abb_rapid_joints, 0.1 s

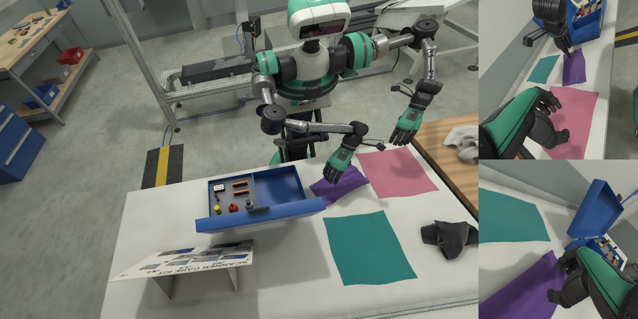R joints 91 9 -98 89 -126 107 -51, 498 3 935, 6 -3 -100, 64 -77 6, 44, tips 15 17 124, 21 76 125, 4 76 126, -12 77 121, -28 79 109. L joints 56 100 -57 129 104 -46 -20, 382 291 988, 0 0 -100, -71 70 0, 44, tips 15 -17 124, 21 -76 125, 4 -76 125, -12 -77 122, -28 -79 109. Torso joints 280. Base. Camera 974 -364 1781, -62 -4 -78, 12 98 -14
T_ROB_R: MoveAbsJ [91.1,8.7,-98.3,89.0,-125.5,106.5,-50.5], vmax, fine, tool0;
T_ROB_R: g_MoveTo 44.2;
T_ROB_R: Set_thumb [14.9,16.9,124.3];
T_ROB_R: Set_index [21.0,76.0,125.5];
T_ROB_R: Set_middle [4.0,76.2,125.7];
T_ROB_R: Set_ring [-12.3,77.1,121.3];
T_ROB_R: Set_little [-27.9,78.6,109.1];
T_ROB_L: MoveAbsJ [56.4,100.5,-57.4,128.8,103.9,-46.0,-20.3], vmax, fine, tool0;
T_ROB_L: g_MoveTo 44.0;
T_ROB_L: Set_thumb [15.1,-17.2,124.1];
T_ROB_L: Set_index [21.0,-76.2,125.1];
T_ROB_L: Set_middle [4.0,-76.3,125.0];
T_ROB_L: Set_ring [-12.4,-76.5,121.6];
T_ROB_L: Set_little [-27.8,-79.0,109.3];
Set_torso [279.8];
Set_base [0.0,0.0,0.0];

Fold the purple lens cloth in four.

T_ROB_R: MoveAbsJ [92.9,4.0,-99.6,81.9,-118.9,108.2,-44.8], vmax, fine, tool0;
T_ROB_R: g_MoveTo 44.8;
T_ROB_R: Set_thumb [15.2,17.0,125.0];
T_ROB_R: Set_index [20.9,76.0,125.4];
T_ROB_R: Set_ring [-12.3,77.2,121.3];
T_ROB_R: Set_little [-27.9,78.8,109.0];
T_ROB_L: MoveAbsJ [56.3,100.4,-57.5,128.8,103.8,-46.0,-20.3], vmax, fine, tool0;
T_ROB_L: g_MoveTo 44.2;
T_ROB_L: Set_thumb [14.5,-17.7,123.8];
T_ROB_L: Set_index [21.0,-76.4,124.9];
T_ROB_L: Set_middle [3.9,-76.7,125.0];
T_ROB_L: Set_ring [-12.4,-76.7,121.6];
T_ROB_L: Set_little [-27.8,-79.1,109.3];
Set_base [0.1,0.0,0.0];
